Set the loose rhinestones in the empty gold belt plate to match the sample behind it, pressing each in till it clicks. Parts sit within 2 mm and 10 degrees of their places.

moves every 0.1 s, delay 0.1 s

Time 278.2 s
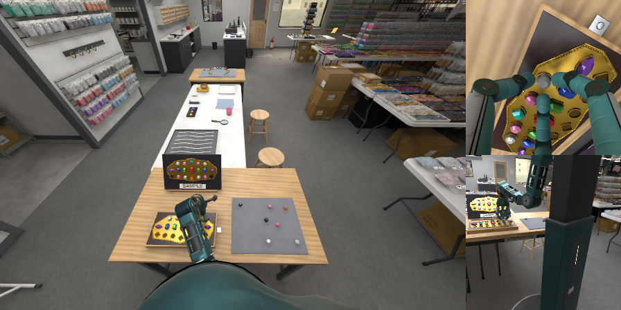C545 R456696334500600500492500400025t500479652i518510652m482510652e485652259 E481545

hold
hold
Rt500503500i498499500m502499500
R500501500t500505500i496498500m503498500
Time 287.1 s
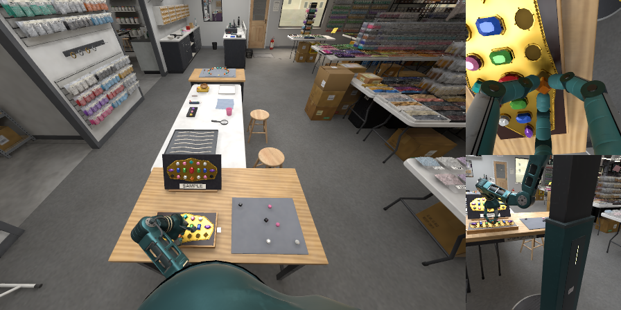C545 R436697312500600500437500422015t500486652i514508652m485509652e475651258 E481545

R500509501i486494493m515493493
R500504500i486494493m515493492
R500501500i486494493m515493492
Ri486494493m515493492
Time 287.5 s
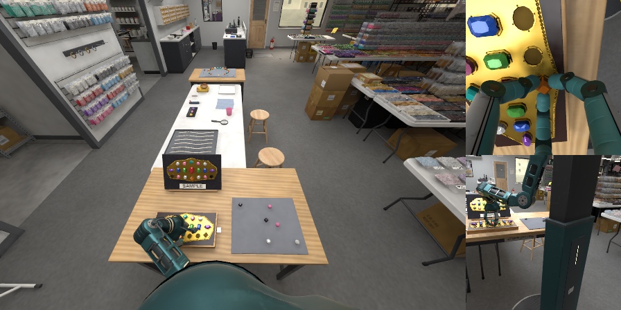C545 R436700312500600500438500422015t500486652i514508652m485509652e476651257 E481545

Ri486494493m515493492
Rt500506497i489496495m511495495
Rt500502499i496499498m504498498
R500501500t500499500i501500500m499500500
Rt500499500
R500502500t500498500i501501500m499501500
R500501500t500498500i502501500m498501500
R500500500t500496500i503502500m497502500
R500498500t500497500i503502500
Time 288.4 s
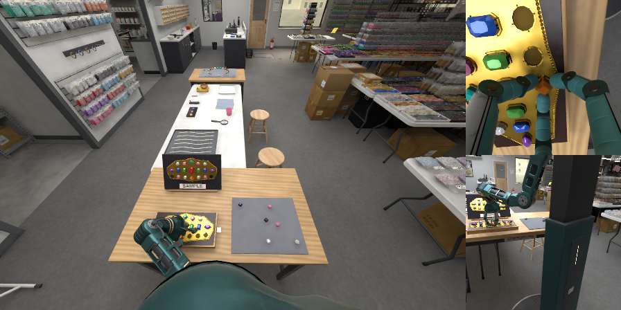C545 R436700312500600500438500422020t500483652i516509652m483510652e476651257 E481545

R500496500t500497500i502501500m499501500
R500489500t500498500
R500484500t500498500m501500500
R500488500
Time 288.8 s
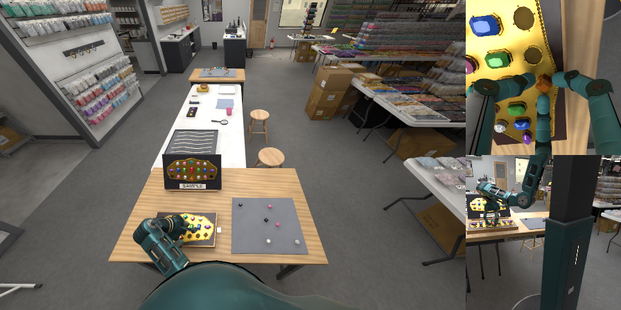C545 R436697312500600500438500422027t500479652i519511652m480511652e475651257 E481545

hold
hold
hold
Rt500504500i496497500m504498500
R500501500
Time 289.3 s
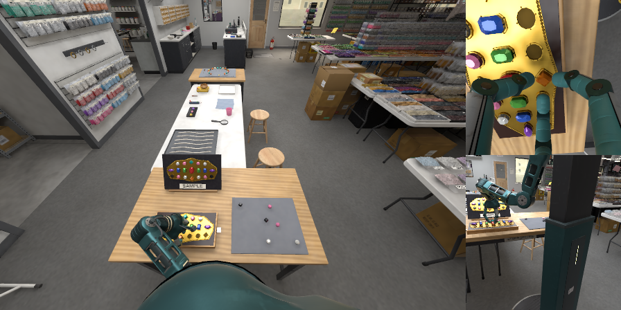C545 R436695312500600500438500422027t500478652i519511652m481511652e475651258 E481545

R499502500t500504500i496497500m504498500
Rt500504500i495497500m504497500
R500501499t500504500m504497500
R500501499t500504500i495497500m504497500
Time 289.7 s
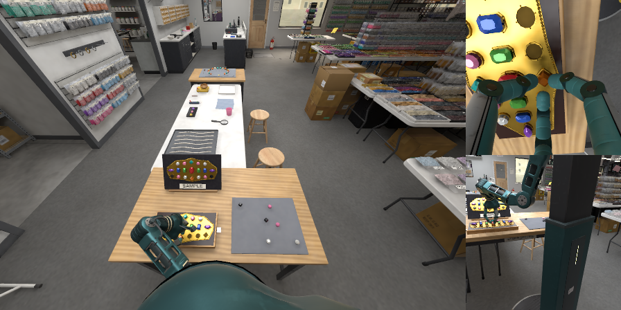C545 R436696312500600500438500422013t500485652i512507653m487508653e475651258 E481545

R500502500t500504500i495497500m505497500
R500502500t500504500i495497500m505497500
R501505500t500504501i495497500m505497500
R500508500t500504500i495497499m505497499
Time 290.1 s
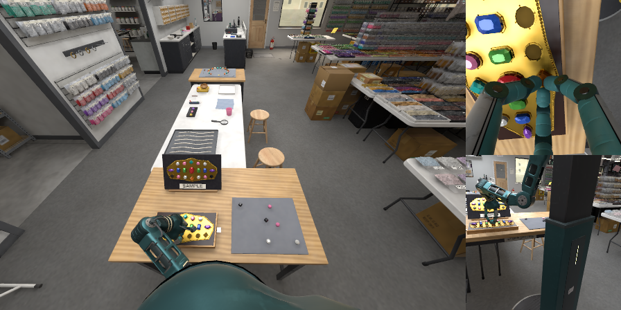C545 R436696312500600500438500422003t500489652i508505653m492505653e475651258 E481545

R500511500t500505500i499499499m501499499
R501513501t500503498i494496496m505497497
Rt500505497i490494494m509495495
R501512501i490494495
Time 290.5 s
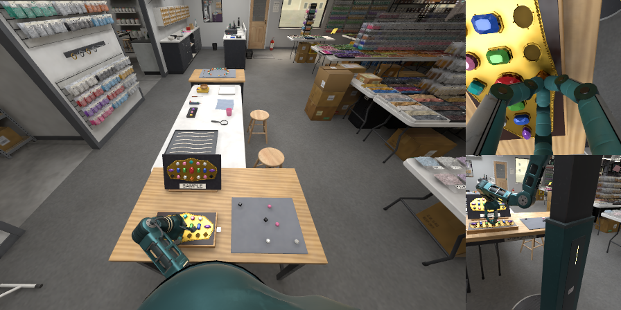C545 R435697313499600500438500422002t500492652i509505653m492505653e475651259 E481545

hold
hold
R501504501t500501498i492495496m507496496
R502496501t500492500i502501499m497502499
R508490501t500482501i513508500m486508500
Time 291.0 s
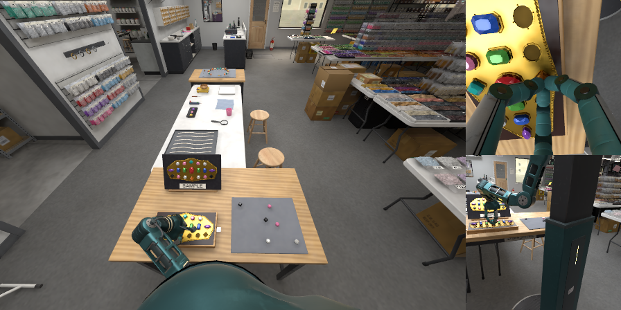C545 R435697312499600500438499422001t500493651i508505653m492505652e475651258 E481545

R516486501501501500500t500481501i518510500m482510501
R533487499501502500500t500486501
R548489498500503500500
R557492498500504500500
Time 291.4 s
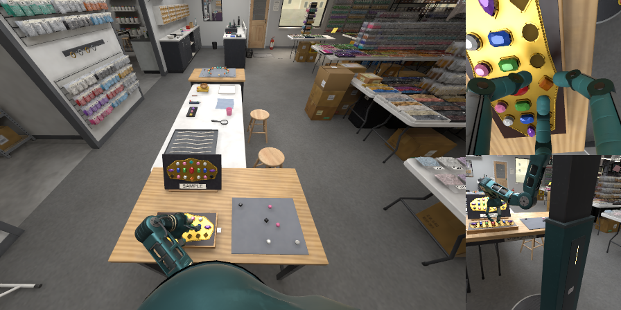C545 R443693312500600500437500423036t500473652i522513652m477513652e480652255 E481545

R559495499500504499500
R560498499500504499500
R560499499500504499500
R560500498500504499500
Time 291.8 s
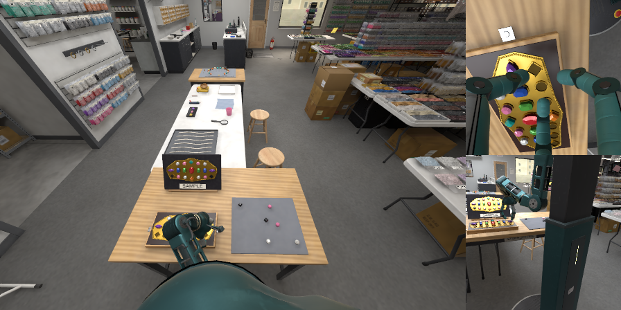C545 R470690311499600500432499427042t500471653i525514652m475515653e493654244 E481545

R561501499500504499500
R561502499500503499500
R561503499501503499500
R561505499501504499500
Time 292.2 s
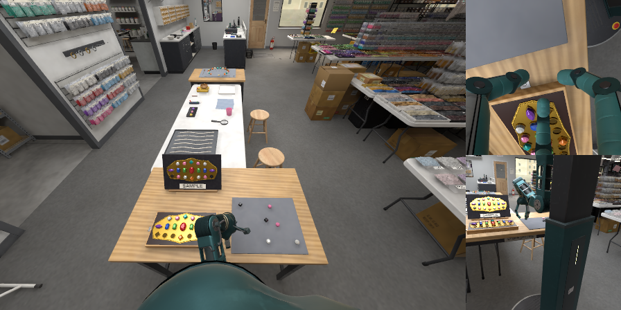C545 R495690311499600499428499430042t500471653i525514652m475515653e494654237 E481545

R560506499500504499500
R560508499500504499500
R560509500501504499500
R558512500501503499500
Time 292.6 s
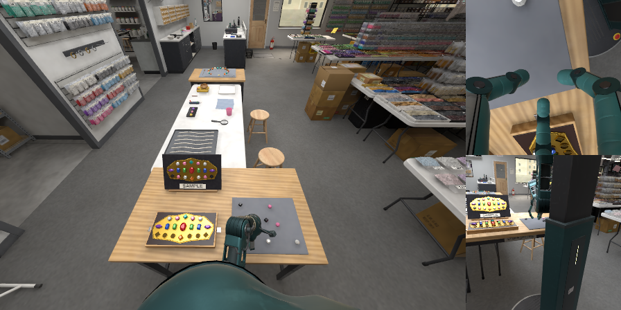C545 R521693310499600500424499435042t500471653i525514652m475515653e492654238 E481545

R553515500500503498500
R538517500
R522516501500501499500
R510510501
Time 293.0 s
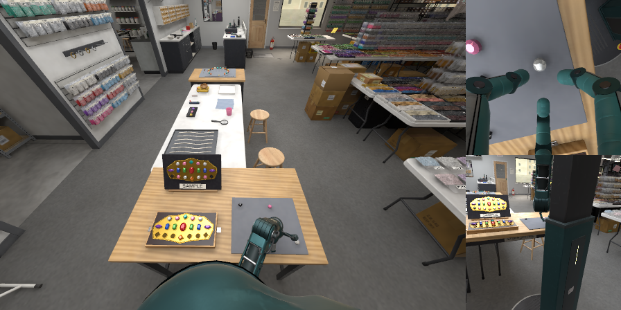C545 R538698309499600500422499437042t500471653i525514652m475515653e493654242 E481545

R503504500
R500501500
hold
R500502500t500504500i498499501m503498500
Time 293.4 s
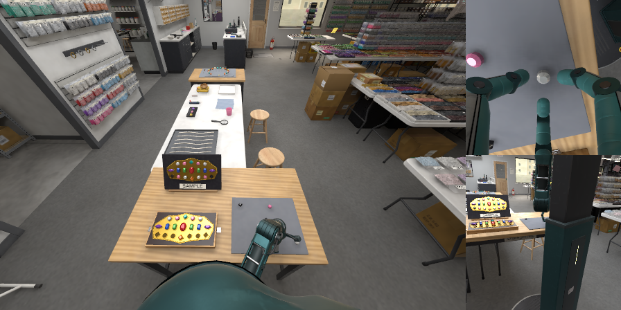C545 R541701309500600500422500438042t500471653i525514652m475515653e494654243 E481545

R500510500t500509500i494496501m508496500
R499518500t500513500i490494500m511494500
R499516500t500511500i489494500m510494500
R500509500t500504499i494497498m505497498
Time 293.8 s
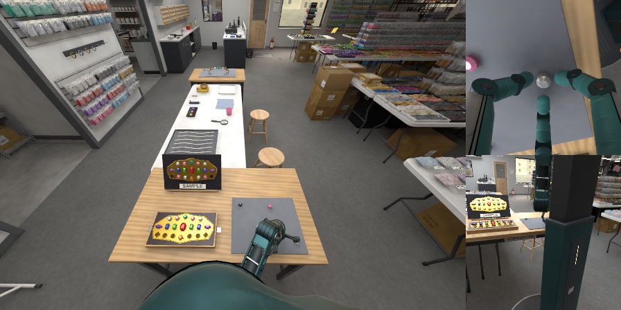C545 R541706309500600500422500438023t500481653i518510653m483510653e493654242 E481545

Rt500508496i490494495m510494495
Rt500511494i486492492m514492492
hold
hold
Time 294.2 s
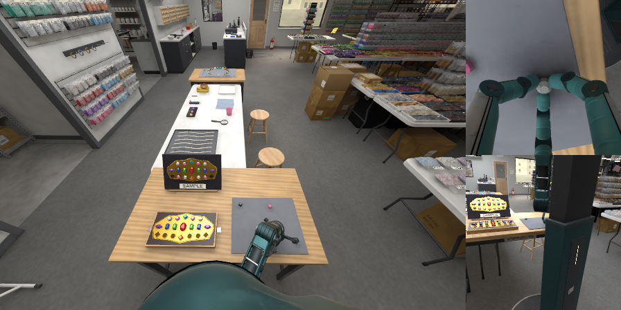C545 R541707309500600500422500438015t500485652i514508652m486508652e493654242 E481545

R495491501
R488481501
R472474502500498500500
R455474502500495500500
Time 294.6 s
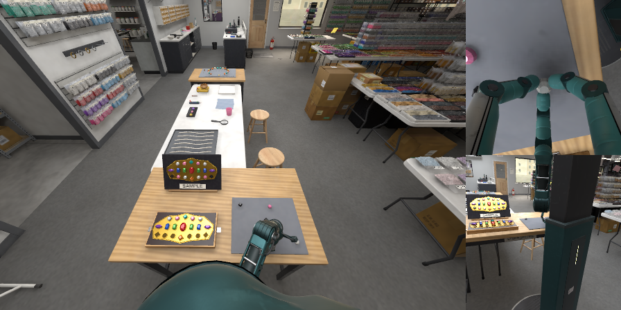C545 R535701310500600500422500437015t500485652i514508652m486508652e492654240 E481545

R442478502500494500500
R436482502500494501500
R434487502500494501500
R433490503499493501500
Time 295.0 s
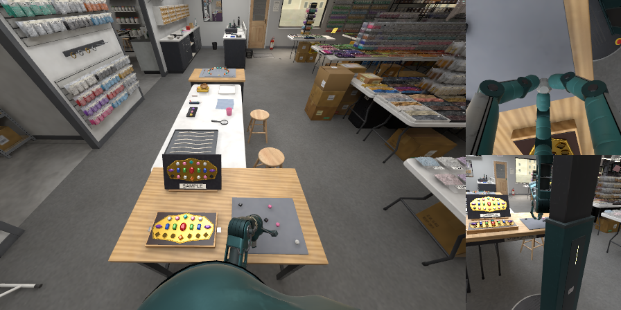C545 R510693311501600501428501430015t500485652i514508652m486508652e493654235 E481545

R433493503499493501500
R432494503500493501500
R431496503500494501500
R431497503499494501500
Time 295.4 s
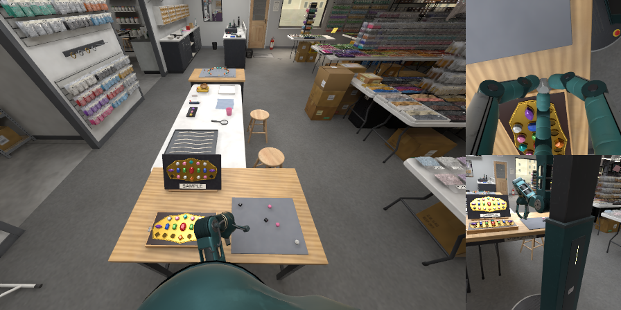C545 R482690312501600501435501424015t500485652i514508652m486508652e494654241 E481545

R431498503499493501500
R432500503499493501500
R432501503499493501500
R432503503500493502500
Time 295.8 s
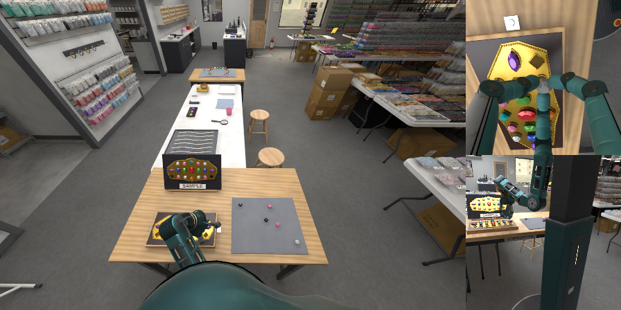C545 R454690313501600500443501418015t500485652i514508652m486508652e485653252 E481545

R434505503500494501500
R439507503500494501500
R454508502499495501500
R471510501
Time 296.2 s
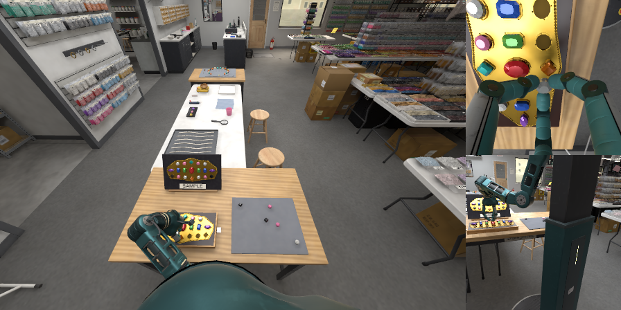C545 R430692314501600500450500413015t500485652i514508652m486508652e472649260 E481545

R487507501500499501500
R496502500
hold
hold
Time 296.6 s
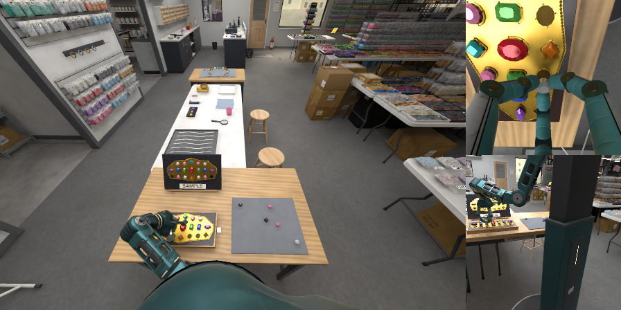C545 R426694314500600500451500413015t500485652i514508652m486508652e469649260 E481545

R500509501
R500516501
R501515501
R501509500
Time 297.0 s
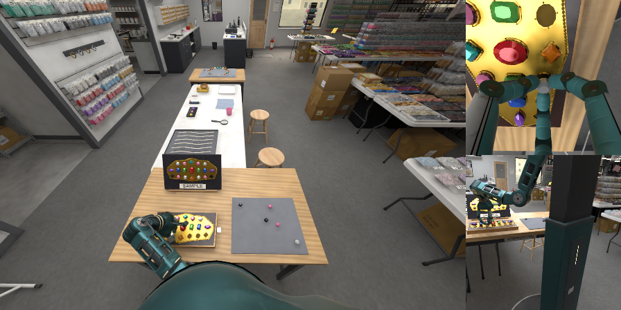C545 R426698314500600500451500413015t500485652i514508652m486508652e470649260 E481545

hold
R500501500
hold
hold
Rt500505498i493496497m506496497
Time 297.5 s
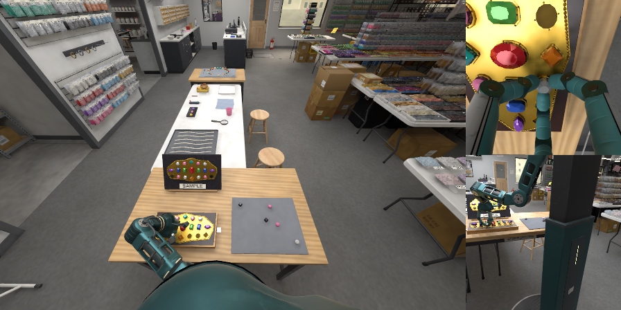C545 R426700314500600500451500413016t500485652i515508652m486508652e470649260 E481545

R500501500t500499500i499500500m501500500
Ri501500500m499500500
R500501500t500499500i501501500m499501500
Rt500498500i502501500m498501500
R500500500t500498500
R500498500
R500496500t500498500m499501500
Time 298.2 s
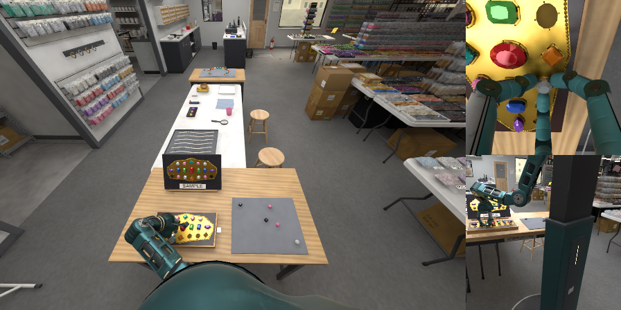C545 R426700314500600500451500413022t500482652i517510652m483510652e470649260 E481545

R500490500t500498500i501501500
R500485500t500498500m498501500
R500488500
hold
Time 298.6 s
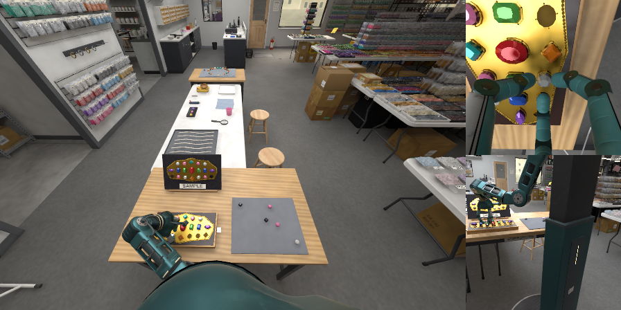C545 R426696314500600500451500413025t500480652i518510652m482510652e470649260 E481545

hold
Rt500499500
Rt500502500i498499500m502499500
Rt500504500i496498500m504498500
R500501500i496498500
Rt500504500i496497500m504498500
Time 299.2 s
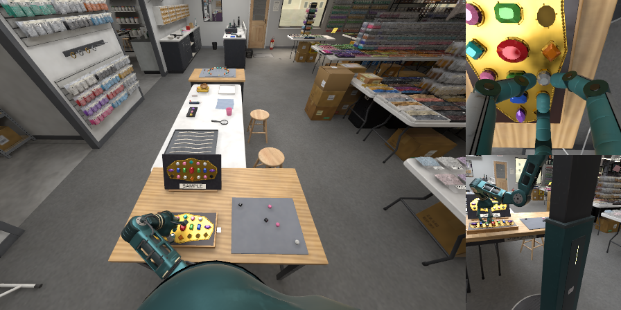C545 R426695314500600500451500413020t500482652i516509653m484509652e470649260 E481545

R500502499t500504500i496497500m504498500
Rt500504500i496497500m504498500
R500502499t500504500i495497500m504497500
R500501500t500504501i495497500m504497500
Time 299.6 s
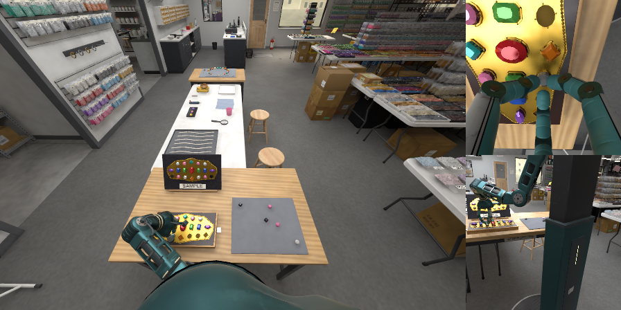C545 R426696314500600500451500413009t500487652i510506653m488507653e470649260 E481545

R500502500t500504501i495497500m505497500
R500505500t500505500i495497500m505497500
R500508500t500506500m505497500
R500510501t500504498i494497497m505497497
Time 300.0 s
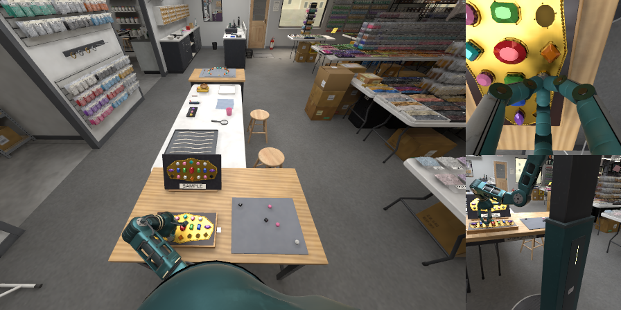C545 R426697314500600500451500413001t500491653i508505654m492505653e470649260 E481545

R500513501t500505496i491495494m507496495
hold
R500512501
hold
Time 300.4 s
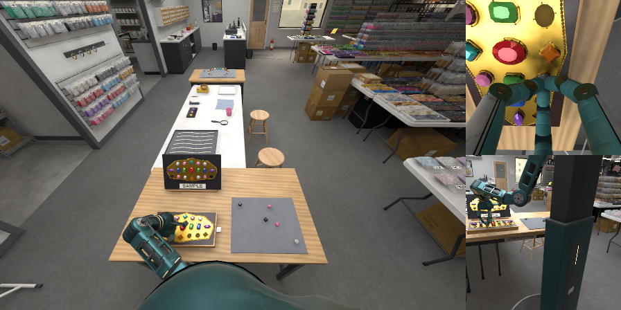C545 R425697315500600500451500413001t500493651i508505653m492505652e469649261 E481545

hold
R500504501t500502499i493496496m505497497
R501496501t500492501i503501499m496502499
R508491501500501500500t500482501i514508500m486508500
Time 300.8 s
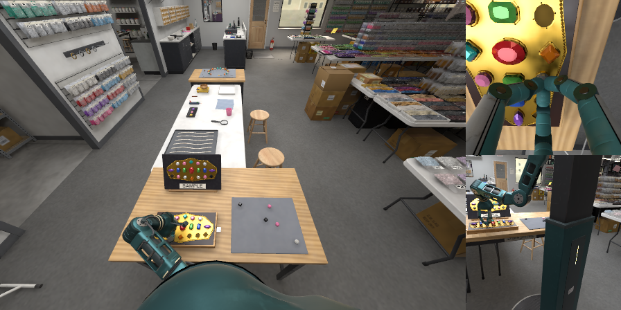C545 R426697314500600500451500413001t500491652i507504652m492505652e470649260 E481545

R518487500500503500500t500484500i518510501m482510501
R535487498500505500500t500486500
R550489498500506500500
R559493498500507500500
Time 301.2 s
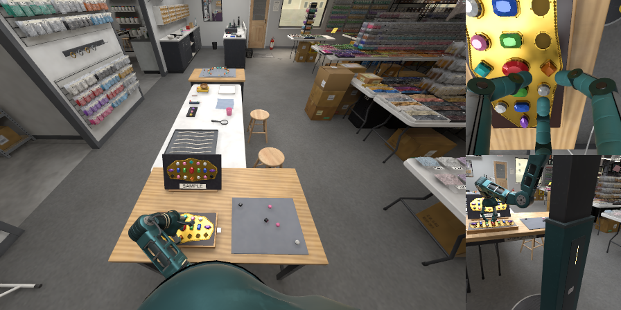C545 R439692314500600500446500416040t500472652i524514653m475514652e478651257 E481545

R561495498500508500500
R562497498500508499500
R562498498500508499500
R562498498500508499500
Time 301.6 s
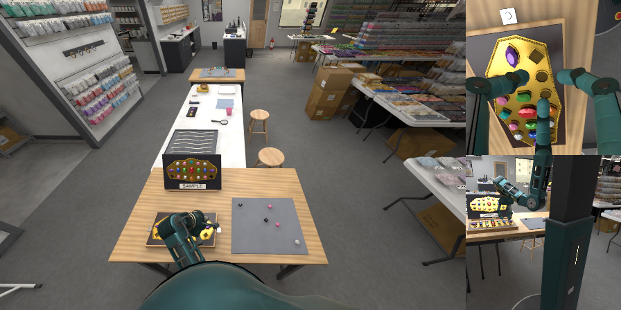C545 R462690313499600500438499422042t500471652i525514653m474515653e487653250 E481545

R563499498500508499500
R563500498500508499500
R563501498500508499500
R563501499500508499500
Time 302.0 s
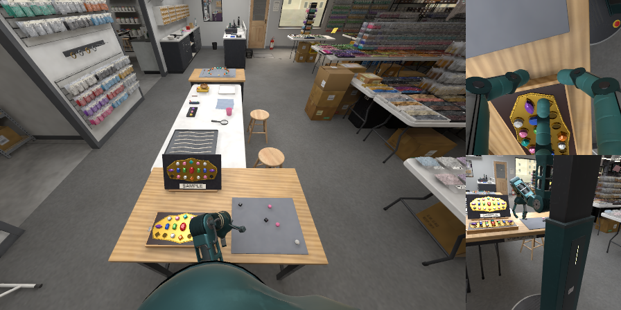C545 R491690312499600499428499431042t500471652i525514653m474515653e494654239 E481545

R563502499501508499500
R563502499501508499500
R563503498500508498500
R563503499500508498500
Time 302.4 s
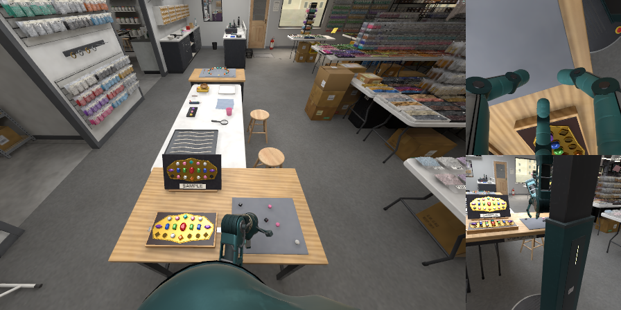C545 R518691311499600500420499440042t500471652i525515653m474515653e493654239 E481545

R563504499500508499500
R563505499500508499500
R564506499500508499500
R564507499500508499500
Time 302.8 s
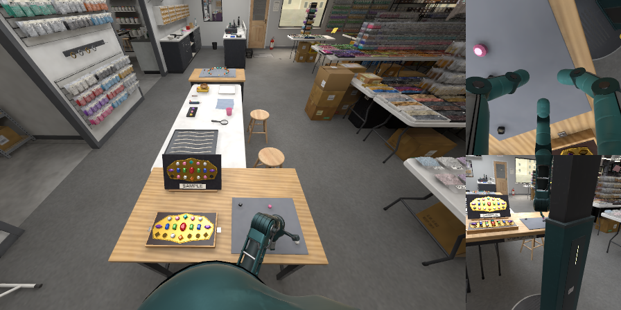C545 R540692310499600500415499448042t500471652i525515653m474515653e495654244 E481545

R563508499500508499500
R560511499500508499500
R555513499500507499500
R541514500501505499500
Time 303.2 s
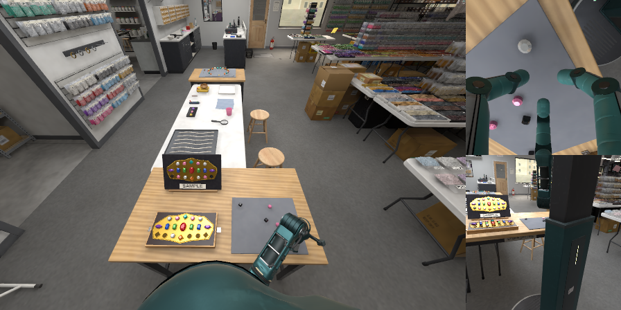C545 R568697308499600499409498459042t500471652i525515653m474515653e507652256 E481545

R526514501501503498500
R512509501
hold
hold
